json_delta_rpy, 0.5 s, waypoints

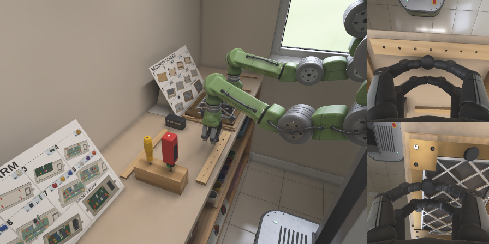R 500 -202 70, 0 0 -100, 100 9 0, 19, tips 19 -17 130, 18 18 131, -18 5 129, -18 -5 130. L 501 84 63, 0 0 -100, -3 100 0, 20, tips 19 17 131, 18 -19 131, -18 -6 130, -18 6 131. Base. Camera 259 820 676, 37 -74 -56, -90 -44 -3

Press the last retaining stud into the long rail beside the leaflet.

{"right": {"position": {"x": 0.7, "y": -0.4, "z": -0.5}, "rotation": {"roll": 0.0, "pitch": 0.1, "yaw": 0.1}, "grip": 0.04, "thumb": {"thumb_x": -0.1, "thumb_y": 8.7, "thumb_z": -4.1}, "index": {"index_x": 0.0, "index_y": -14.1, "index_z": -6.3}, "middle": {"middle_x": 0.0, "middle_y": -9.8, "middle_z": -6.3}, "ring": {"ring_x": 0.0, "ring_y": 10.9, "ring_z": -6.4}}, "left": {"position": {"x": 86.4, "y": -34.9, "z": 32.7}, "rotation": {"roll": 0.3, "pitch": 0.4, "yaw": 10.0}, "grip": 0.04, "thumb": {"thumb_x": -0.1, "thumb_y": -9.4, "thumb_z": -4.4}, "index": {"index_x": 0.0, "index_y": 15.2, "index_z": -7.4}, "middle": {"middle_x": 0.0, "middle_y": 12.8, "middle_z": -7.5}, "ring": {"ring_x": 0.0, "ring_y": -13.0, "ring_z": -8.5}}, "base": {"forward": 0.0, "left": -0.1, "turn_left": 0.0}}
